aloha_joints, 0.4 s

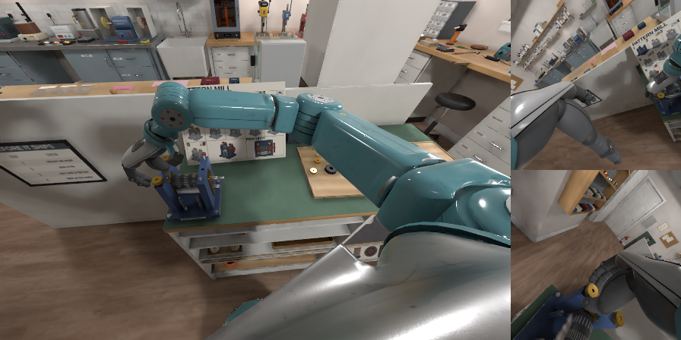R joints 87 19 -77 93 74 -61 6, 500 47 1037, 7 1 -100, 39 92 4, 31, tips 15 23 124, 24 68 125, 6 69 126. L joints 120 48 -57 110 89 -115 59, 413 230 1322, 0 0 -100, -100 0 0, 96, tips 15 12 123, 21 -106 124, 4 -106 125. Torso joints 329. Base. Head -30 48. Camera 129 -39 1383, 58 -34 -74, -50 -87 0
[2.095, 0.833, -0.993, 1.912, 1.555, -2.003, 1.031, 1.00, 0.015, 0.012, 0.123, 0.021, -0.106, 0.124, 0.004, -0.106, 0.125, 1.510, 0.329, -1.349, 1.626, 1.298, -1.071, 0.097, 0.32, 0.015, 0.023, 0.124, 0.024, 0.068, 0.125, 0.006, 0.069, 0.126, 0.329, 0.000, 0.000, 0.000, -0.523, 0.836]

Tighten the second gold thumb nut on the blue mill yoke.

[2.094, 0.835, -0.993, 1.912, 1.555, -2.002, 1.030, 1.00, 0.015, 0.012, 0.123, 0.021, -0.106, 0.124, 0.004, -0.106, 0.125, 1.513, 0.290, -1.355, 1.629, 1.280, -1.085, 0.144, 0.31, 0.015, 0.024, 0.124, 0.024, 0.069, 0.125, 0.006, 0.070, 0.126, 0.329, 0.000, 0.000, -0.001, -0.523, 0.836]
